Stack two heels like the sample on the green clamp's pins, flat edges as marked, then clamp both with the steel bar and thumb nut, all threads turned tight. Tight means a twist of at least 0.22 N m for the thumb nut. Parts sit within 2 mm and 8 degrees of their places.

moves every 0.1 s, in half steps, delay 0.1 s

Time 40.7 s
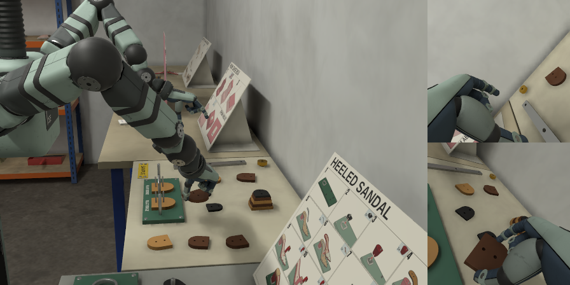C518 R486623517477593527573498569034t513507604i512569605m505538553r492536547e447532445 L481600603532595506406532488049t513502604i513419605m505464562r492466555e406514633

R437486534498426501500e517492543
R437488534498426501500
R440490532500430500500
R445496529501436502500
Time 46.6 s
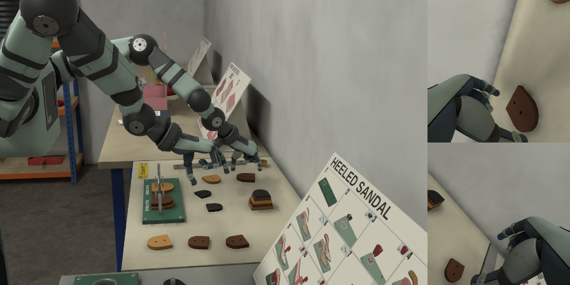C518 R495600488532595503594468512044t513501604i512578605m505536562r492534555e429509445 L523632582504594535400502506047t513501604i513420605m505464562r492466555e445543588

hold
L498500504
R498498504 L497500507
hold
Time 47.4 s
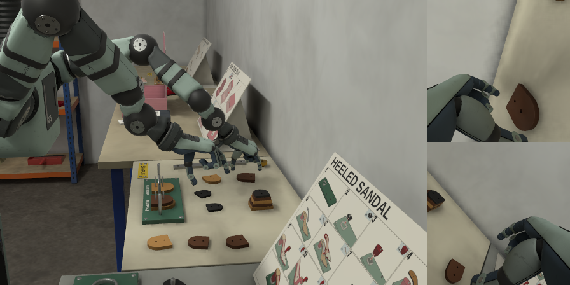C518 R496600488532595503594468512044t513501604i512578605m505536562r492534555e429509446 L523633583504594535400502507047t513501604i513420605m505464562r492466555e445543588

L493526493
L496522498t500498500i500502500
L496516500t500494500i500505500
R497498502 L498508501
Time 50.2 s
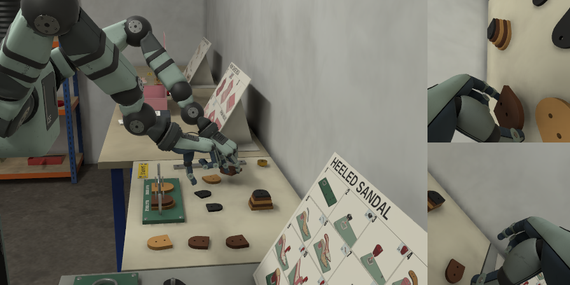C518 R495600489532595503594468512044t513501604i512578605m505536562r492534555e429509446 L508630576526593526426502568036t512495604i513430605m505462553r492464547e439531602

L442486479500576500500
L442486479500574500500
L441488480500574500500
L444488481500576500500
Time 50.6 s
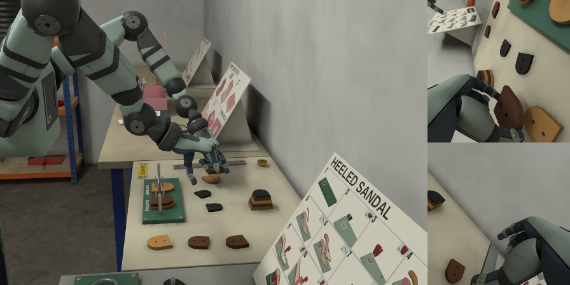C518 R495600489532595503594468512044t513501604i512578605m505536562r492534555e429509446 L496627571536593508473502596036t512495604i513430605m505462552r492464547e435528609

L444488481501576502500
L444488481501574502500e504506500
L445488480500574500500
L445488480500574500500
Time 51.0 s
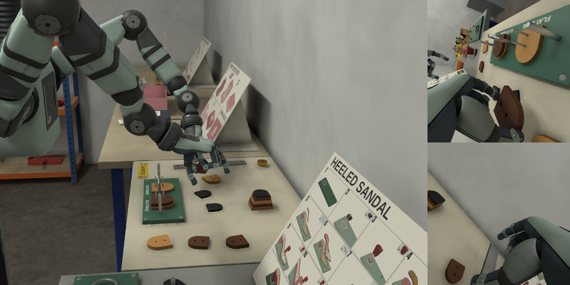C518 R495600489532595503594468512044t513501604i512578605m505536562r492534555e429509446 L484625566534593488527502596036t512495604i513430605m505462552r492464547e435527610

L445488480501576502500
L444488478501574502500t500484499
L444488478501574502500
L447488479500572500500
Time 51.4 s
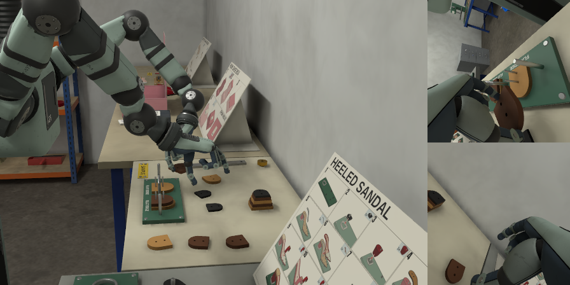C518 R495600489532595503594468512044t513501604i512578605m505536562r492534555e430509446 L472622561523593472574502567036t511495604i513430605m505462552r492464547e437527604

L449492478500570500500
L452496480501564502500
L465506484501548502500
L478514490500530500500
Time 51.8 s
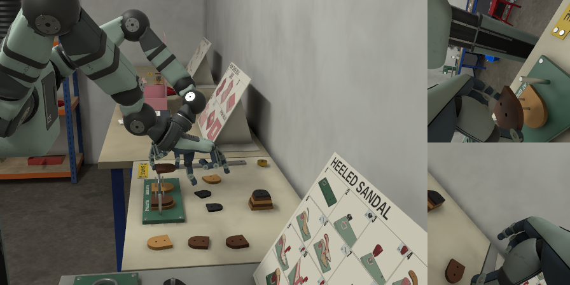C518 R495600489532595503594468512044t513501604i512578605m505536562r492534555e430509446 L462621556506593465597503523036t511495604i513430605m505462552r492464547e439526592

L488512496500514500500
L494504501
hold
hold
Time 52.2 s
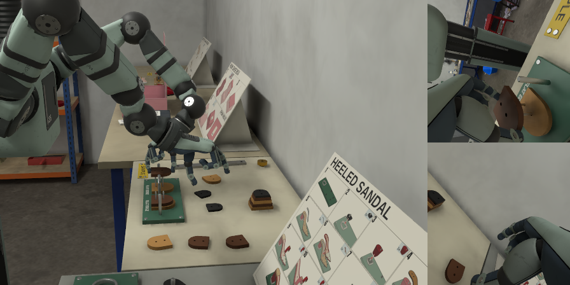C518 R495600489532595503594468512044t513501604i512578605m505536562r492534555e430509446 L460623555502593464599503514036t511495604i513430605m505462552r492464547e440527587

L499502498501500497500
L499506498
L499510498
L497512499
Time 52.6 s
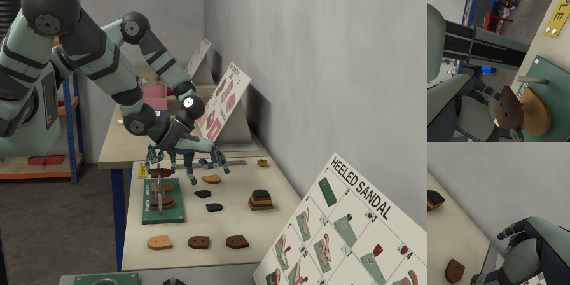C518 R495600489532595503594468512044t513501604i512578605m505536562r492534555e429509446 L460624555503594465599502514036t511495604i513430605m505462552r492464547e440528586

L498514501
L497516502
L497520502
L498524501
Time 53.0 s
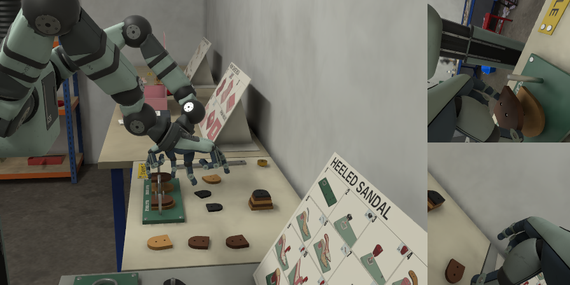C518 R495600489532595503594468512044t513501604i512578605m505536562r492534555e430509446 L460628555503594465599502514036t511495604i513430605m505462552r492464547e441530586

L498526501
L498524501
L497516502
hold
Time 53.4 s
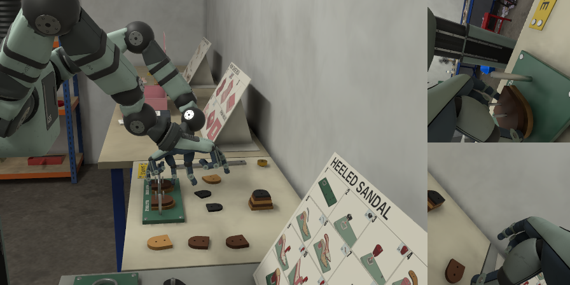C518 R495600489532595503594468512044t513501604i512578605m505536562r492534555e429509446 L460633555503594465599502514036t511495604i513430605m505462552r492464547e443534585

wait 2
Lt500492500i501507500
L498498501t501500500i500501500
Lt500501500i500499500
hold
Lt500501500i500499500
L498494501
L498476501t500504500i500496500
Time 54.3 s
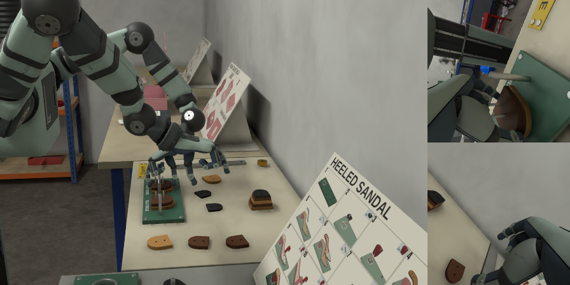C518 R495600489532595503594468512044t513501604i512578605m505536562r492534555e430509446 L460633555503594465599502514039t511497604i512428605m505462552r492464547e443534585

L499454503t500503500
L516438514502496499500t500501500i500496500m500501503r500501502
L535440526502490499500t501499500m500500505r500502505
L559472543500484500500m500500505r500502506
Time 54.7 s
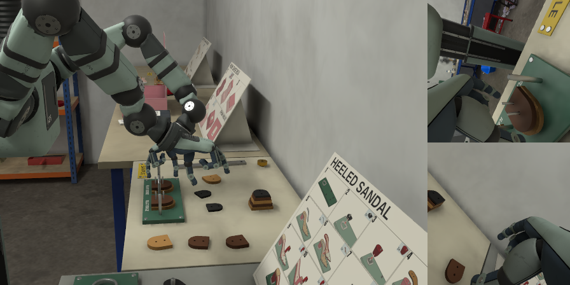C518 R495600488532595503594468512044t513501604i512578605m505536562r492534555e429509446 L461625556504594465599501515044t511500604i512424605m505462553r492464547e441529587

L578510555500480500500t501498500m500500505r500501505
L587532562501478502500t501499500m500501504r500500504
L587536562503478501500m500501504r500500503
L582534560502478499500m500501503
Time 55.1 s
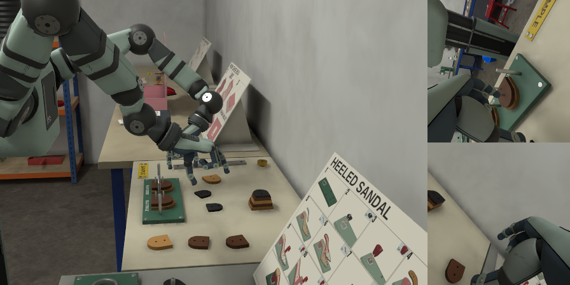C518 R496600489532595503594468512044t513501604i512578605m505536562r492534555e430509446 L477624566508594467596502528043t512499604i512424605m505463559r492466553e443539599

L574532555502478499500
L557526543502482499500
L539518530502488499500
L520508514
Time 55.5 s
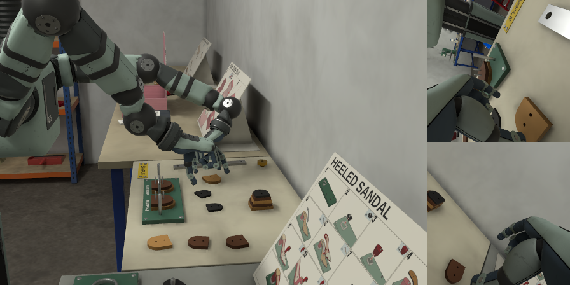C518 R495600489532595503594468512044t513501604i512578605m505536562r492534555e429509446 L494631578512594470591502542042t512498604i512424605m505464562r492466555e445561605

L504502502500498500500
hold
hold
hold
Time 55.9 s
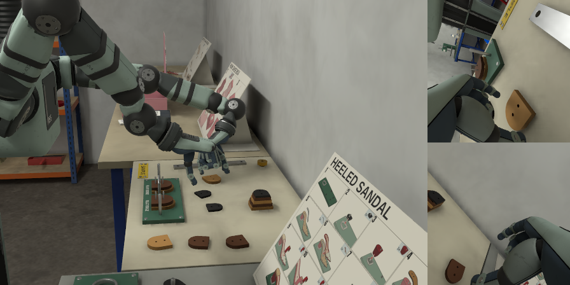C518 R495600489532595503594468512044t513501604i512578605m505536562r492534555e429509446 L497633580513595470589502545042t512498604i512424605m505464562r492466555e445567603

hold
L493498497
hold
L494496499
hold
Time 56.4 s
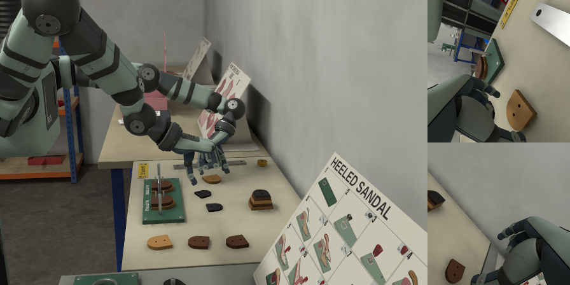C518 R495600489532595503594468512044t513501604i512578605m505536562r492534555e429509446 L497633579513595470590502544042t512498604i512424605m505464562r492466555e445566603

hold
hold
L496510498500504500500
L495522496500506500500
L495526496
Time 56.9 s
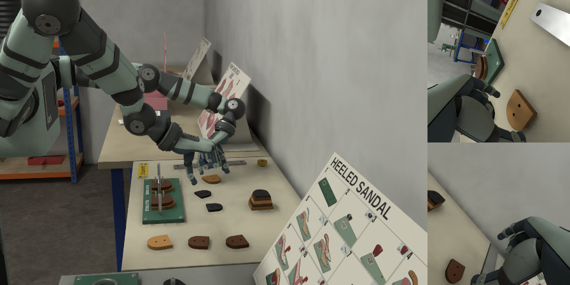C518 R495600489532595503594468512044t513501604i512578605m505536562r492534555e429509446 L497633579513595470590502544042t512498604i512424605m505464562r492466555e445567602

L494522499t500497500i500502500
L494516499t500494500i500505500
L496508500i500505500
Lt500495500i500505500
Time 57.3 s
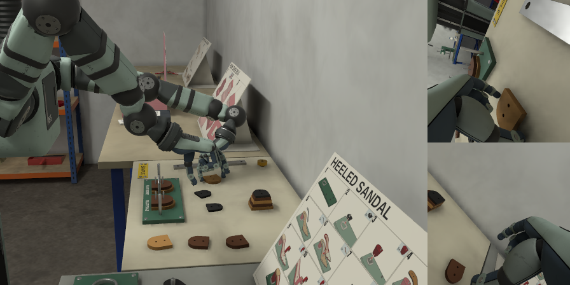C518 R495600489532595503594468512044t513501604i512578605m505536562r492534555e429509446 L497638579512595470591502542039t512496604i512425605m505464562r492466555e445573600

Lt501495500i500505500
Li500505500
Lt502495500i501505500
Lt502495500i501505500
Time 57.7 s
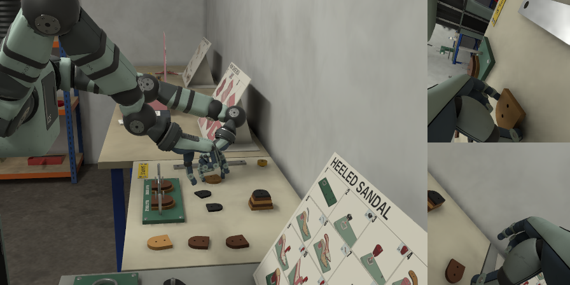C518 R495600489532595503594468512044t513501604i512578605m505536562r492534555e430509446 L497638579512595470591502542033t511493604i512430605m505464562r492466555e445573599

Lt502495500i501505500
Li500504500
Lt501491500i501509499m500500498r500500498
L493500500t502485499i502514498m500500497
L484482493500492500500t502484499i502514498r500500497
L474462485500480500500t502483498i501514498m500500497
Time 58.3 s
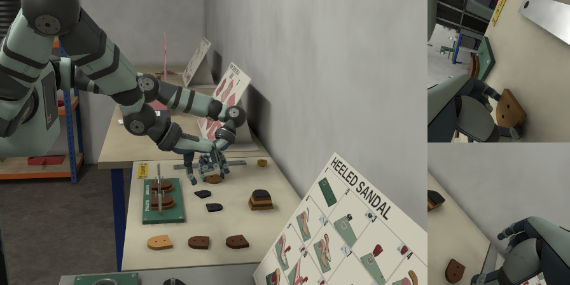C518 R495600489532595503594468512044t513501604i512578605m505536562r492534555e430509446 L497638579512594470591502542030t511491604i513433605m505463561r492466554e445573599

L461456475499468498500i501515498m500500497r500500498
L450466468497460499500t501484498r500500498
L445470468498456501500m500500497r500500498
L443472465498450501500
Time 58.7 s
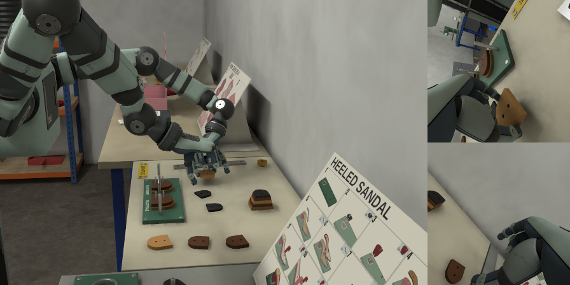C518 R495600489532595503594468512044t513501604i512578605m505536562r492534555e429509446 L490632574519594473580501560029t512490604i513433605m505463557r492466551e443551607

L438474461498446501500m500500498r500500498
L431476456498440501500m500500498r500500498
L423472451500432500500
L419472449500428500500
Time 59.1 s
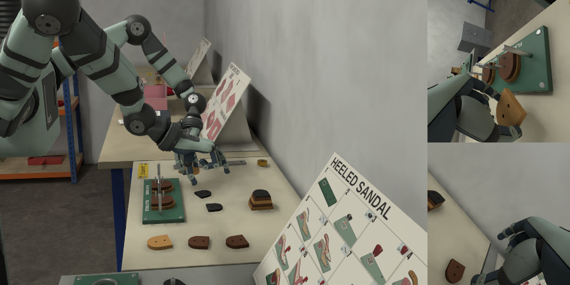C518 R495600489532595503594468512044t513501604i512578605m505536562r492534555e429509446 L478626566528594483549502587029t512490604i513433605m505463555r492466549e437528604

L421474448500430500500m500499499r500499499
L430484454498438501500
L451500469500456500500
L472510485500474500500
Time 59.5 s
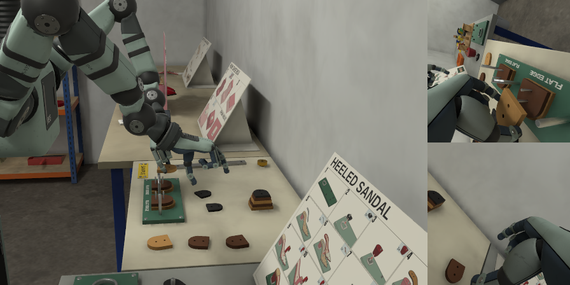C518 R495600489532595503594468512044t513501604i512578605m505536562r492534555e430509446 L462621556533594499500501600030t512490604i513433605m505463553r492465548e428513600

L487508494r500499499
hold
L497500499499500498500
hold
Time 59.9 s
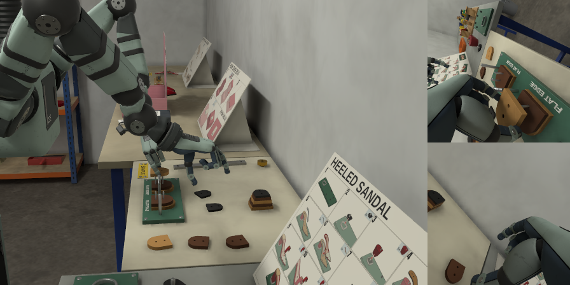C518 R496600489532595503594468512044t513501604i512578605m505536562r492534555e430509446 L458623554533594503489501599030t512490604i513433605m505462553r492465547e429512597

hold
hold
hold
L501500502
hold
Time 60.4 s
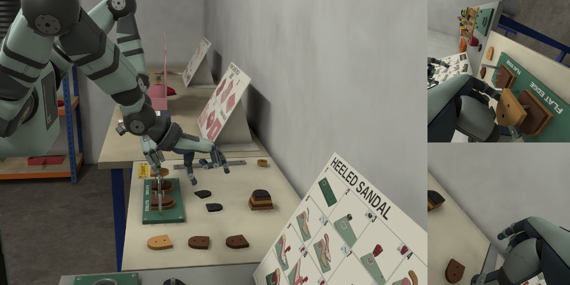C518 R495600489532595503594468512044t513501604i512578605m505536562r492534555e430509446 L458623554533594503489501599030t512490604i513433605m505462553r492464547e429513597

hold
L500502500503498501500
L501506502
L500510500
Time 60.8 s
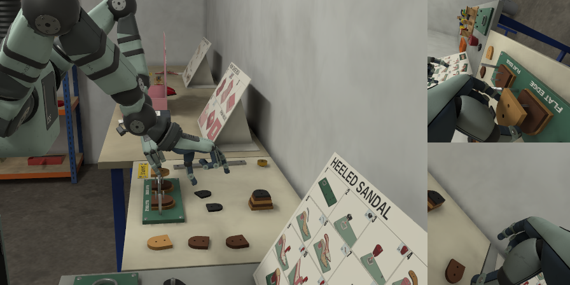C518 R495600489532595503594468512044t513501604i512578605m505536562r492534555e430509446 L459624554533594504488500599030t512490604i513433605m505462553r492464547e429513597

L498512501
L498512501
L497516502
L498524501
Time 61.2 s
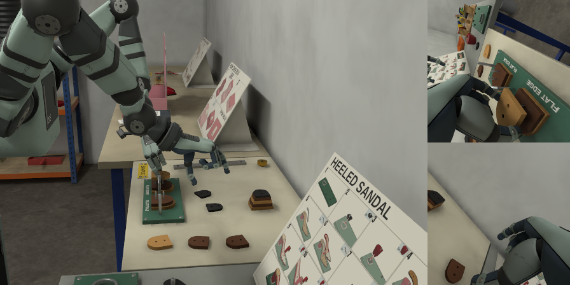C518 R495600489532595503594468512044t513501604i512578605m505536562r492534555e430509446 L459626554533594504488500599030t512490604i513433605m505462553r492464547e431515596

L498528501
L498520501
hold
hold
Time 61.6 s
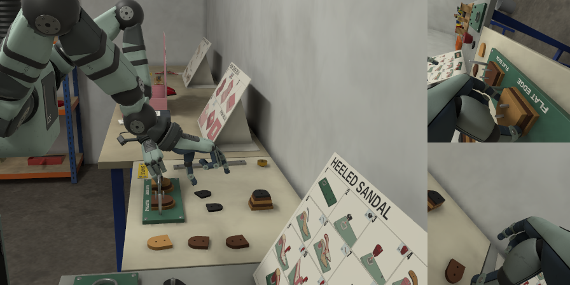C518 R495600489532595503594468512044t513501604i512578605m505536562r492534555e430509446 L459631554533594504488500599030t512490604i513433605m505462553r492464547e434519597

hold
L498500501t501488499i501511499
L498498501t500496500i500504500
Lt500501500i500499500
hold
Lt500501500i500499500
R496502500 L498496501t500501500
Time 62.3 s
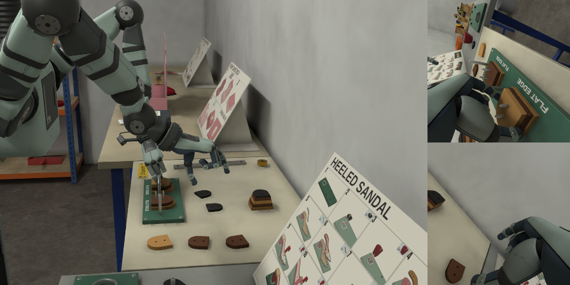C518 R495600489532595503594468512044t513501604i512578605m505536562r492534555e430509446 L459631554533594504488500599032t512492604i513431605m505462553r492464547e434519597

R483514499498496504500 L498472501t500503500i500497500
R468532494499492510500 L500446504500496500500t500505500i500494500m500501503r500501502
R449550489498488515500 L508422525495478503500t501504500m500501506r500501504
R435566486497484518500 L519412547488458507500i500497500m500501506r500501504
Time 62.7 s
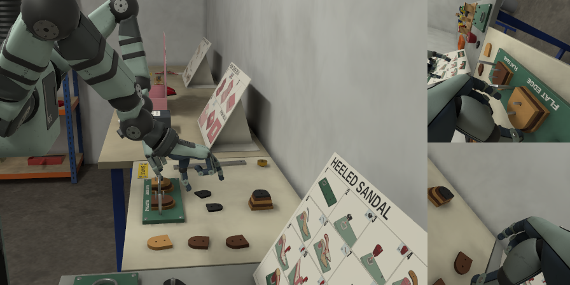C518 R491605488527596504595473516044t513501604i512578605m505536562r492534555e430511444 L459623555532594505485500599038t512495604i513427605m505463555r492465548e430514596

R429574487495484519500 L531428570482438509500m500500505r500501505
R429576487496484521500 L539452586479426508500m500500504r500501505
R432576488495482522500e502556454 L541468594475420506500
R436570488495484519500 L541474594474418500500
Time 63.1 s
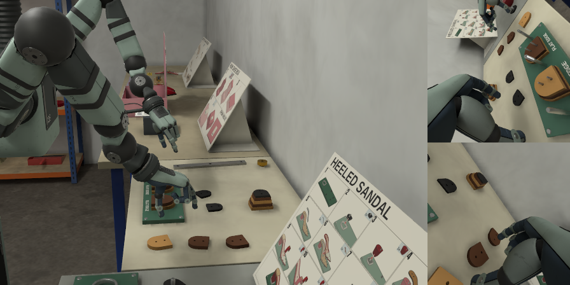C518 R476621485512599503595488528044t513501604i512578605m505536562r492534555e430520434 L466610571524597506441510580040t513497604i513425605m505464561r492466554e417504605

R449554489495488515500 L539474591476420496500
R463536493496492509500 L539472591477420493500
R479518496499496506500 L537474587478420490500
L534476582480426486500
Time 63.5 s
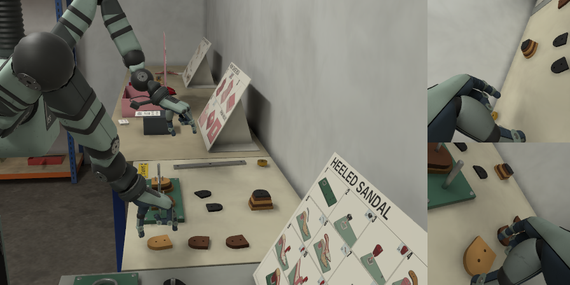C518 R466632483502600501593498536044t513501604i512578605m505536562r492534555e431529428 L475604590525597502407523529040t513497604i513425605m505464562r492466555e411502609

L528480565487442487500
L519486547491458489500
L509492523496476493500
L501498506499492498500
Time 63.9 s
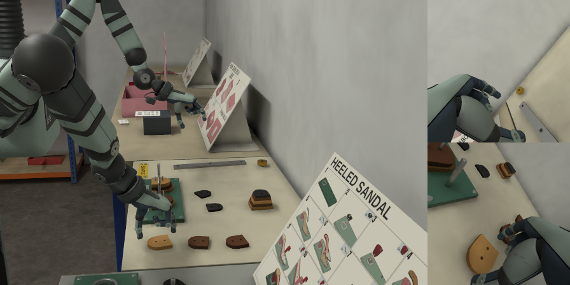C518 R466632482502600501593498536044t513501604i512578605m505536562r492534555e431529428 L481601603532595505406532489040t513497604i513425605m505464562r492466555e412500604

hold
L497500502
hold
hold
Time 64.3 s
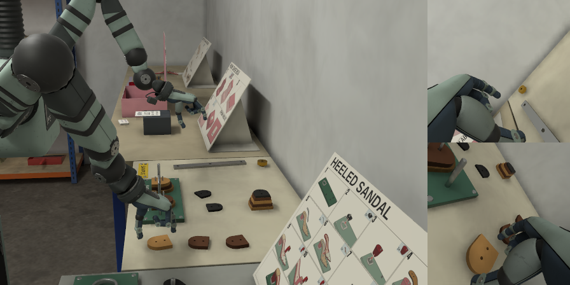C518 R466632483502600501593498536044t513501604i512578605m505536562r492534555e431529428 L481601603532595505406532488040t513497604i513425605m505464562r492466555e413500602

hold
R499498498 L496498500
hold
R497498499
L498500501
hold
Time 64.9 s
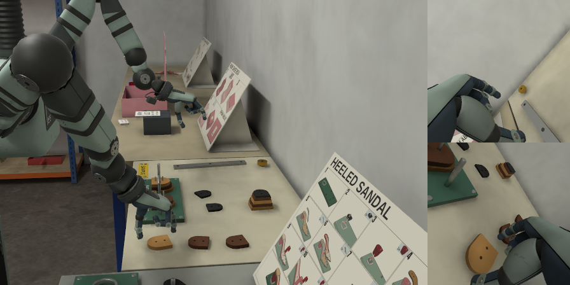C518 R466632482502600501593498536044t513501604i512578605m505536562r492534555e430529428 L481601603532595505406532488040t513497604i513425605m505464562r492466555e412499602

R498506501
R500516504500502500500
R500524504
R499524503499502498500
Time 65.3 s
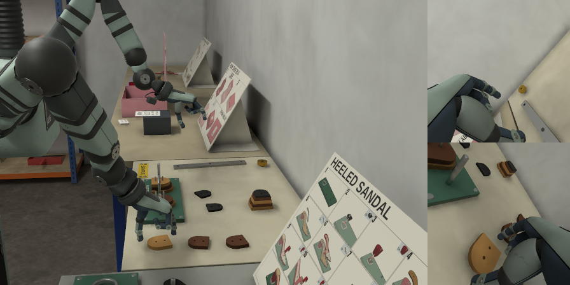C518 R466634483502600501593498536044t513501604i512578605m505536562r492534555e432531428 L481601603532595505406532488040t513497604i513425605m505464562r492466555e412500602

R498518501t500504500i501496500
R498512501t500505500i501495500
Rt500505500i500495500
R497504499t500505500i500494500
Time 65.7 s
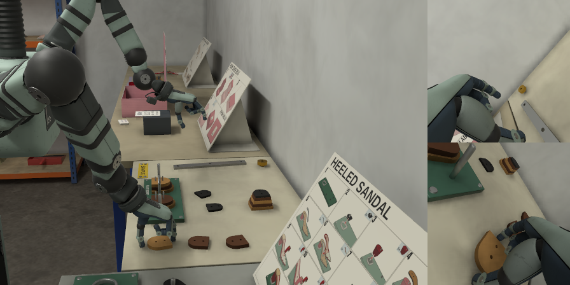C518 R466638483502600500594498535040t512503604i513574605m505536562r492534555e435535428 L481601603532595505406532488040t513497604i513425605m505464562r492466555e412500602

Rt500505500i499494500
Rt500506500i500495500
Ri500495500
Rt500506501i500495500
